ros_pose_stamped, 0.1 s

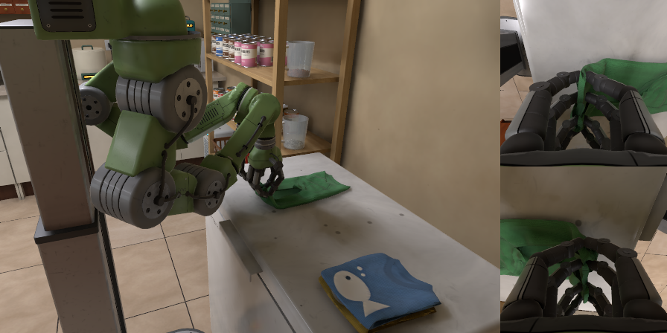R 385 45 61, 8 7 -99, -99 -8 -8, 0, tips 18 -6 143, 18 7 144, -18 9 144, -18 -8 144. L 378 144 62, 9 -6 -99, 99 9 8, 0, tips 18 8 144, 18 -8 144, -18 -9 144, -18 8 144. Base. Camera 3 -798 560, 33 85 -42, 93 -36 1
right_pose: {position: {x: 0.3851, y: 0.0450, z: 0.0614}, orientation: {x: -0.736, y: 0.675, z: -0.004, w: 0.053}}
right_gripper: {position: 0.0000}
right_thumb: {thumb_x: 0.0185, thumb_y: -0.0060, thumb_z: 0.1430}
right_index: {index_x: 0.0184, index_y: 0.0074, index_z: 0.1438}
right_middle: {middle_x: -0.0184, middle_y: 0.0094, middle_z: 0.1439}
right_ring: {ring_x: -0.0184, ring_y: -0.0082, ring_z: 0.1437}
left_pose: {position: {x: 0.3783, y: 0.1438, z: 0.0621}, orientation: {x: 0.674, y: 0.737, z: 0.007, w: 0.052}}
left_gripper: {position: 0.0000}
left_thumb: {thumb_x: 0.0181, thumb_y: 0.0076, thumb_z: 0.1438}
left_index: {index_x: 0.0184, index_y: -0.0078, index_z: 0.1436}
left_middle: {middle_x: -0.0184, middle_y: -0.0087, middle_z: 0.1442}
left_ring: {ring_x: -0.0184, ring_y: 0.0084, ring_z: 0.1439}
base: {forward: 0.0000, left: 0.0000, turn_left: 0.000}

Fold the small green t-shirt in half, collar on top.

right_pose: {position: {x: 0.4004, y: 0.0463, z: 0.0779}, orientation: {x: -0.736, y: 0.674, z: -0.009, w: 0.059}}
right_thumb: {thumb_x: 0.0185, thumb_y: 0.0119, thumb_z: 0.1328}
right_index: {index_x: 0.0184, index_y: -0.0216, index_z: 0.1248}
right_middle: {middle_x: -0.0184, middle_y: -0.0208, middle_z: 0.1250}
right_ring: {ring_x: -0.0184, ring_y: 0.0213, ring_z: 0.1257}
left_pose: {position: {x: 0.3936, y: 0.1451, z: 0.0786}, orientation: {x: 0.674, y: 0.736, z: 0.013, w: 0.057}}
left_thumb: {thumb_x: 0.0181, thumb_y: -0.0119, thumb_z: 0.1328}
left_index: {index_x: 0.0184, index_y: 0.0209, index_z: 0.1254}
left_middle: {middle_x: -0.0184, middle_y: 0.0228, middle_z: 0.1244}
left_ring: {ring_x: -0.0184, ring_y: -0.0219, ring_z: 0.1251}
base: {forward: 0.0000, left: -0.0002, turn_left: 0.000}
